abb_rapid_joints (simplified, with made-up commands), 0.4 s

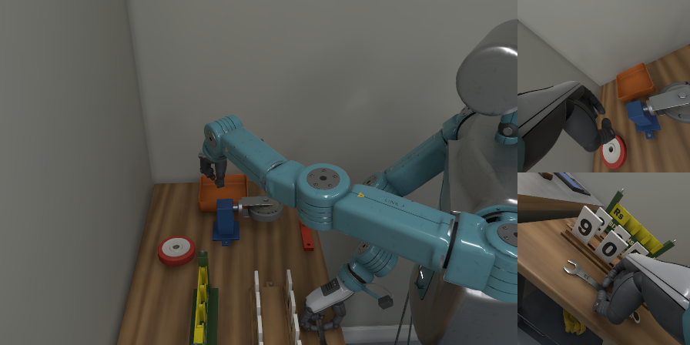R joints 47 -1 -88 102 6 -84 73, 331 145 877, 2 9 -100, 91 41 6, 2, tips 18 34 106, 18 58 108, 7 45 63. L joints 95 -8 -81 28 87 -57 -7, 655 -50 1083, 0 0 -100, -74 67 0, 4, tips 18 -34 106, 18 -61 108, 6 -44 74. Torso joints 358. Base. Camera 246 848 1745, 26 -80 -54, -95 -31 0
T_ROB_R: MoveAbsJ [47.3,-0.8,-88.5,101.9,5.7,-84.2,73.3], v10, fine, tool0;
T_ROB_R: g_MoveTo 2.5;
T_ROB_R: Set_thumb [17.5,34.0,106.1];
T_ROB_R: Set_index [18.4,57.7,108.4];
T_ROB_R: Set_middle [6.5,45.4,63.1];
T_ROB_L: MoveAbsJ [95.1,-7.8,-81.4,28.5,86.7,-57.4,-6.9], v10, fine, tool0;
T_ROB_L: g_MoveTo 3.5;
T_ROB_L: Set_thumb [17.7,-33.6,106.5];
T_ROB_L: Set_index [18.0,-60.7,107.9];
T_ROB_L: Set_middle [6.2,-43.5,74.5];
Set_torso [357.8];
Set_base [0.0,0.0,0.0];

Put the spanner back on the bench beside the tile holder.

T_ROB_R: MoveAbsJ [47.2,-0.8,-88.5,101.8,5.7,-84.2,73.3], v10, fine, tool0;
T_ROB_R: g_MoveTo 8.6;
T_ROB_R: Set_thumb [17.5,29.2,106.9];
T_ROB_R: Set_index [18.4,60.9,108.5];
T_ROB_R: Set_middle [6.5,45.4,63.0];
T_ROB_L: g_MoveTo 4.2;
T_ROB_L: Set_thumb [17.8,-33.5,106.5];
T_ROB_L: Set_index [18.5,-60.9,107.7];
T_ROB_L: Set_middle [6.1,-43.8,75.0];
Set_base [0.1,-0.1,0.0];
